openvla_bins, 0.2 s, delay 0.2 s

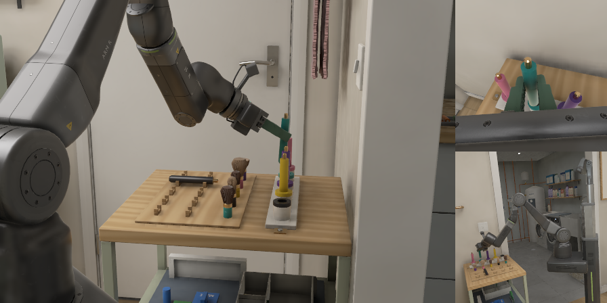R 125 -38 1244, 83 47 31, 21 25 -94, 16. Base. Camera 416, 0 -97 -25

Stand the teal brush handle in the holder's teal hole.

128 128 128 128 128 128 1 128 128 128
